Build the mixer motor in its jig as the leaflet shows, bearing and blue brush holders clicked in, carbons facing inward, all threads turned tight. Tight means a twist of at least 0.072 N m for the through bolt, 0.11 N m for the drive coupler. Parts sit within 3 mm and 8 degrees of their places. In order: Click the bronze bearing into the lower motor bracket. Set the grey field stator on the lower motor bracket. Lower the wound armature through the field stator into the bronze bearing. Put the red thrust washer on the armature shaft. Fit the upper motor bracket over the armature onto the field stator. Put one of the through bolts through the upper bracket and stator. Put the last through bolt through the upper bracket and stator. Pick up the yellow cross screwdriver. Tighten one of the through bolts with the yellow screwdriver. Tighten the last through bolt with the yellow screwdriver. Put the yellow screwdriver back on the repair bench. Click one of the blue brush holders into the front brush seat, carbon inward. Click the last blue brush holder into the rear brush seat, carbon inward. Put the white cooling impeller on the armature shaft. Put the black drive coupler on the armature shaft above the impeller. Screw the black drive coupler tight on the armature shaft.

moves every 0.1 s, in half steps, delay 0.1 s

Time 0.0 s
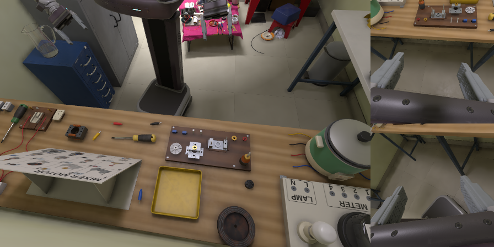C560 R362635453562557446422538450094e346538493 L527622423507562422403524510094e518518470

hold
R500494500 L500494500
R500480500e500480500 L500480500e497480500
R500464500e500464500 L500464500e497464500
R497454500e501456501 L499454501e497456500
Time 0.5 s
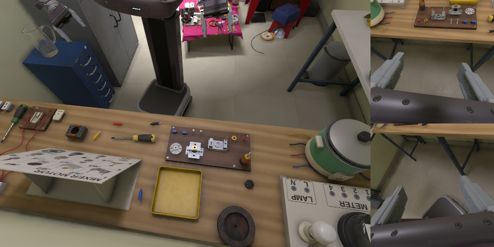C560 R362631453562557446422538450094e347533493 L527618423507562422403524510094e517513470

R499454501e501456501 L499454501e499456501
R500462500e497462500 L500462500e506462500
R500478500e494478497 L500478500e510478499
hold
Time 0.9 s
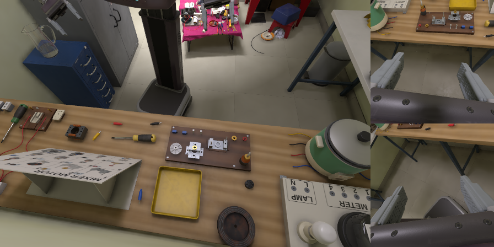C560 R362623453562557446422538450094e346525493 L527610424507562422403524510094e518505470

R500500500
hold
hold
hold
B502502501
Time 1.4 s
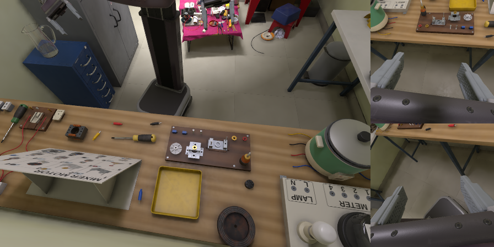C560 R362623453562557446422538450094e346526493 L527610423507562422403524510094e518505470

B506509506
B512519512
B518529518
B524538522
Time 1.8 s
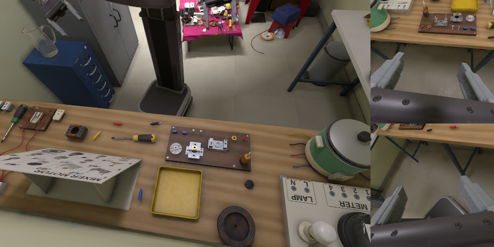C560 R364623449563556447423538449094e349526487 L530609422508562422403524509094e521505468

B529545527
L503502494 B531550530
B533553532
B534554532
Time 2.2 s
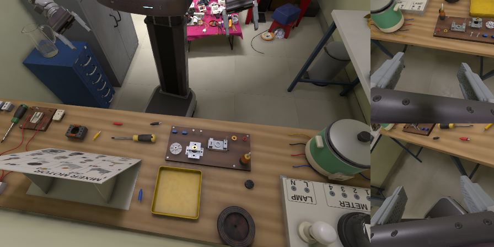C560 R386623420568557453428538442094e369526454 L553610409515562423403524500094e542505453

B533553532
B531550530
B528545527
B524538524
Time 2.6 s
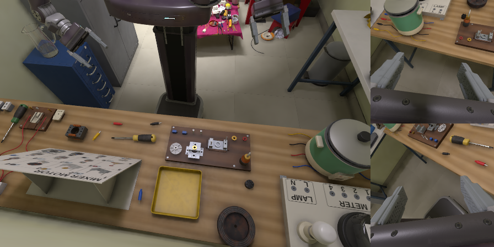C560 R411623394572557460434538436094e390525427 L579610398522562425403524491094e562505442

B519530519
B513521513
B507511506
hold
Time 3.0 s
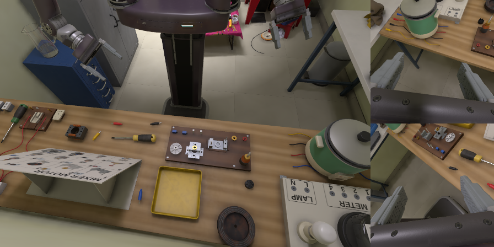C560 R425623381574557464437538432094e399526417 L592610394526562426404523486094e571505438

hold
hold
hold
hold
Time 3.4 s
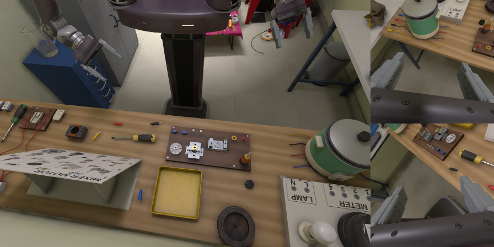C560 R425623382574557464437538432094e400525416 L592610395527562426404524485094e571505437

hold
hold
hold
L489508491510508496460
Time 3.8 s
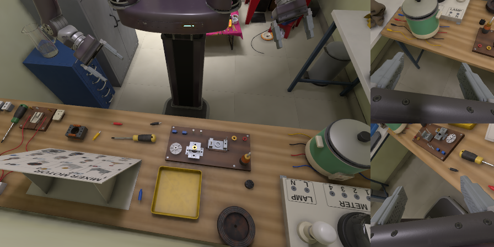C560 R425623381574557464437538432094e400525416 L592610395526562426404524485094e572505437

L479522476520518492460
L471534461530530485460
L463542453539540479485
L460544450539544474500
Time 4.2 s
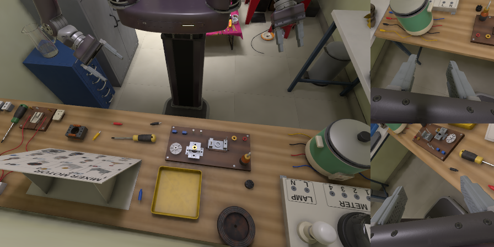C560 R425623381574557463437538432094e400525416 L588615390521570432405531502045e570505430

L460544450534544470500
L460542450530546465500
L461540448526546461500
Re499500499 L464540448521546458500e457538436
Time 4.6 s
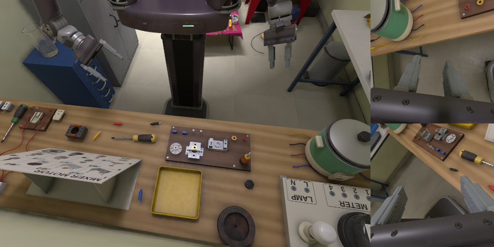C560 R425623381574557464437538432094e400525416 L578627377519583448426547548040e560510410

L464540446516546456500
L466540444511542459500
L464540446510538468500
L460544450523532492500
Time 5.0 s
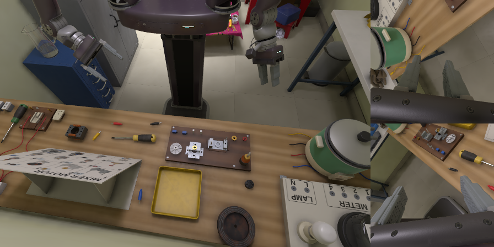C560 R425623381574557464437538432094e400525416 L570636366528582450464557573040e552521396

L456546451537524515500
L456546454543520522500
L456544457543518522500
L457544458545518521500
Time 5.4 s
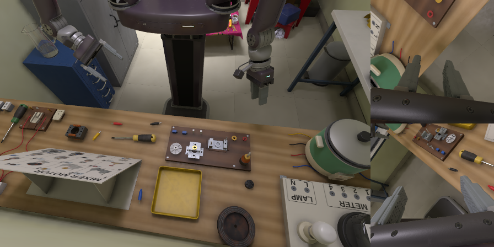C560 R425623381574557464437538432094e400525416 L560647355513595471476532592040e548524382

L460544458548516518500e493542423
L458542457548516515500e487554418
L456538457544516514500
L461520457520512509500
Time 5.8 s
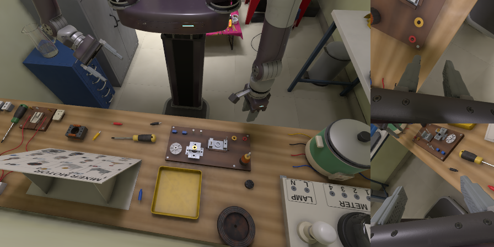C560 R425623381574557464437538432094e400525416 L552655347501600501485499599040e546532369

L467504454491512503500
L468512456480512500500
L472528460482510498500
L485534476489504500500
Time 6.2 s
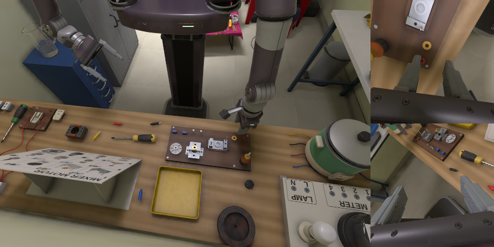C560 R425623381574557464437538432094e400525416 L543660335499600503496497600040e540541362

L496532490
L501520499497500500500
hold
hold
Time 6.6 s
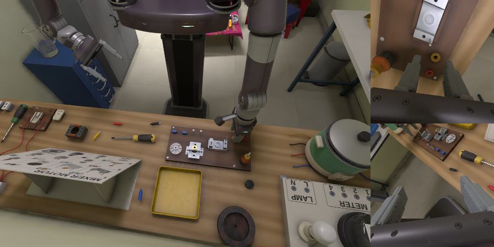C560 R425623381574557464437538432094e400525416 L542667332499600500497500600040e539545361

hold
hold
hold
L501498501
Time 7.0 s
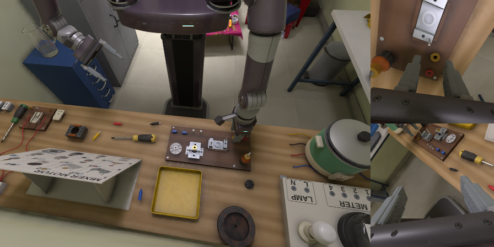C560 R425623381574557464437538432094e400525416 L542666333499600500497500600040e539545361

hold
hold
L506516509
L508534514501500501500
L505538511
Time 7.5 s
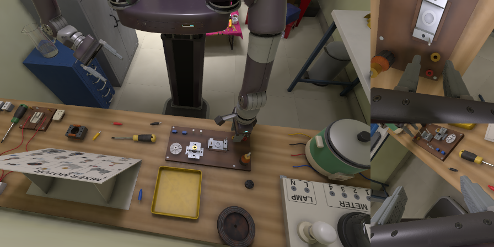C560 R425623381574557464437538432094e400525416 L542668333499600500497500600040e540546361

L503534506
L501530504
L500524503
L500514503
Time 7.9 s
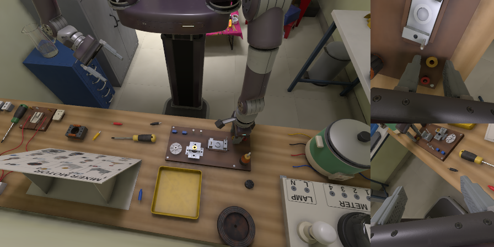C560 R425623381574557464437538432094e400525416 L543677335498600501497499600040e541555360

hold
hold
hold
hold
L501500501501500499500
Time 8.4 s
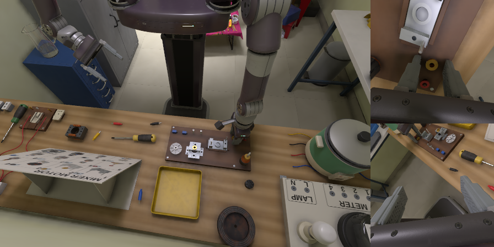C560 R425623381574557464437538432094e400525416 L543678335498600500497500600040e541555360

hold
L501500501
hold
hold
L501498501500500500460
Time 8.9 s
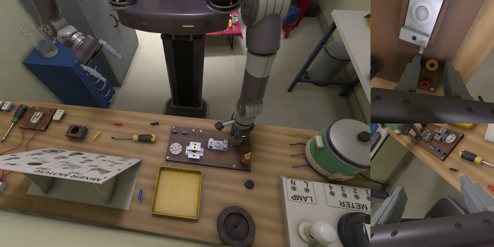C560 R425623381574557464437538432094e400525416 L543678335499600501497499600040e541556359

hold
hold
hold
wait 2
L499470501
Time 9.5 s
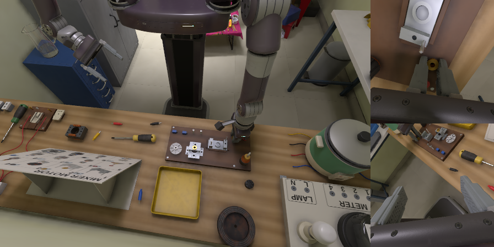C560 R425623381574557464437538432094e400525416 L544678335499600501497499600019e541556359

L496440501
L482416504500506500500
L460410502500512500500
L429446496501520501500
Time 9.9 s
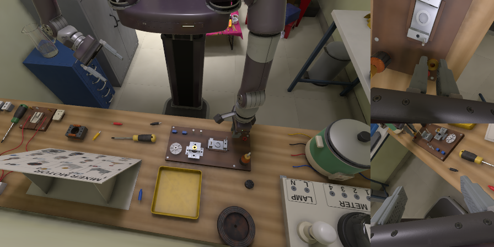C560 R425623381574557464437538432094e400525416 L539662335499600500501500600019e537540363

L411494486501526501500
L434530469500518500500
L471552461499508501500
L493552473
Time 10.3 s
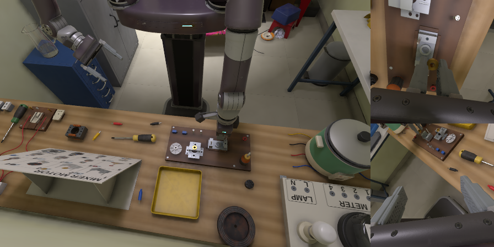C560 R425623381574557464437538432094e400525416 L526667329499600501514499599019e528547359

L500540492499500501500
L500522500
hold
hold
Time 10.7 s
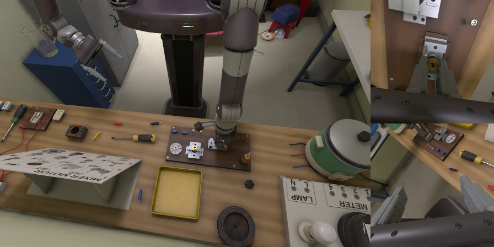C560 R425623381574557464437538432094e400525416 L526672328499600501514499599019e528552358

hold
L503508500
L504518501501498499500
L503514503501486499500
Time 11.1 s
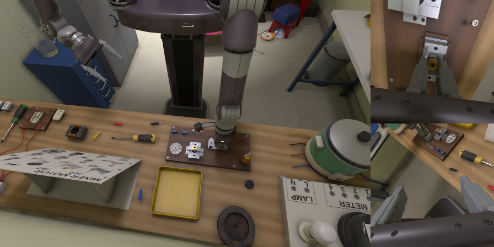C560 R425623381574557464437538432094e400525416 L526675328499600501513499599019e528554358

L501506501500482500500
L501502501500510500500
L501500501500542500500
L500498503500548500500
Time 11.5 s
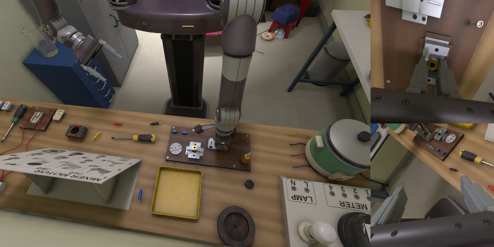C560 R425623381574557464437538432094e400525416 L526676328499600502521498598019e528555357

L500498503500532500500
L501498501500492500500
L501498501500454500500
L501500501500438500500
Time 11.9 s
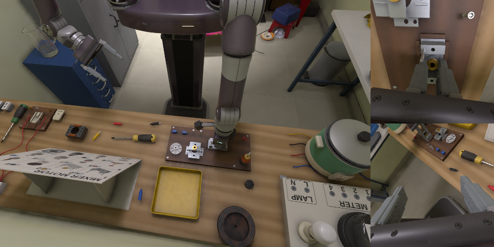C560 R425623381574557464437538432094e400525416 L526676328500600502524498597019e528555357

L501500501500446500500
L500500500499492499500
L499500501499534499500
L500500503500532500500
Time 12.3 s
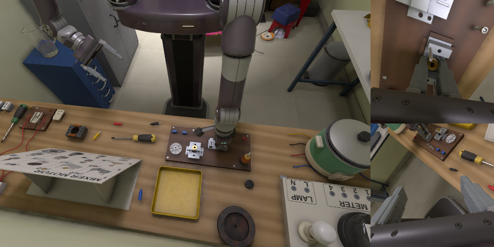C560 R425623381574557464437538432094e400525416 L526676328500600501509499600019e527556357

hold
hold
hold
L501498501500500500510
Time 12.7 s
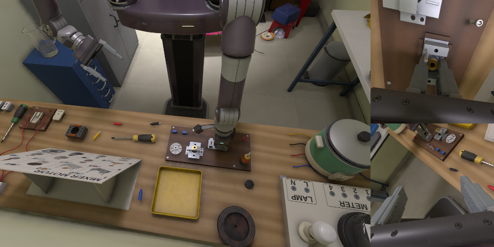C560 R425623381574557464437538432094e400525416 L526676328500600502514498599019e527556357

L501498501500500500508
hold
hold
L500496503
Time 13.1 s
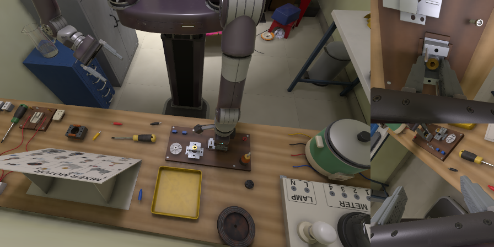C560 R425623381574557464437538432094e400525416 L526676328500600502514498599027e527556357

L500490503
L499488501
hold
hold
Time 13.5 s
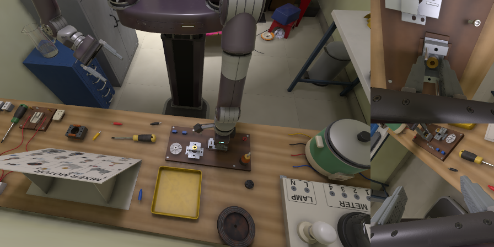C560 R425623381574557464437538432094e400525416 L526674328500600502514498599027e527554358

L501498501
hold
L501498501499500501481
hold
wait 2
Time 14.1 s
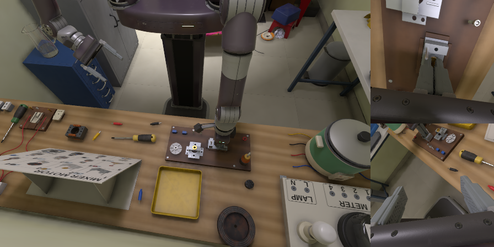C560 R425623381574557464437538432094e400525416 L526674328500600501514499599007e528554358

L500502503
L500510503
L501510501
L501504501
hold
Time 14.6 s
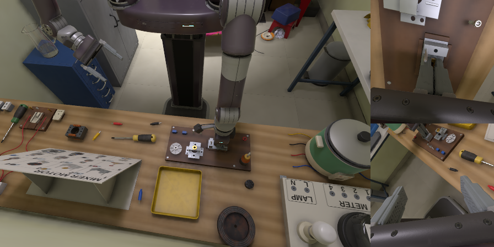C560 R425623381574557464437538432094e400525416 L526676328500600501514499599007e527555357

hold
L501508501
L501512501
L501516501
L501522501
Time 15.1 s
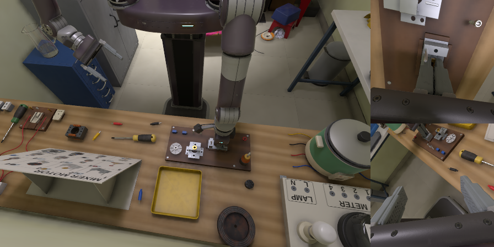C560 R425623381574557464437538432094e400525416 L526676328500600501514499599007e528556357

hold
hold
hold
L501488501
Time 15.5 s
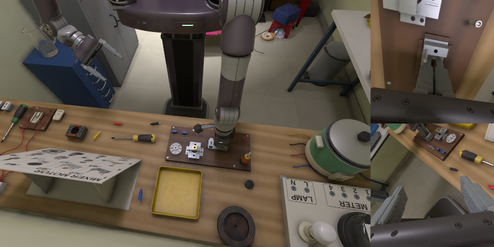C560 R425623382574557463437538432094e399525416 L526676328500600501514499599007e528556357

L503454503
L506414500497496508500
L510400504494488517500
L523422506487474527500
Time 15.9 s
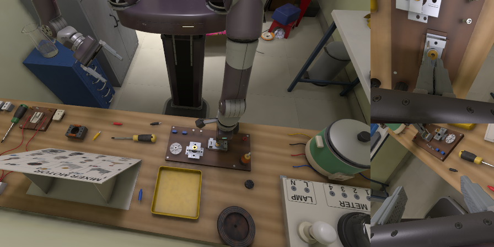C560 R425623381574557464437538432094e400525416 L527661328494600499510502600007e531542361

L539452506480460534500
L558468502473446526500
L571474501471436516500
L578474506473432512500
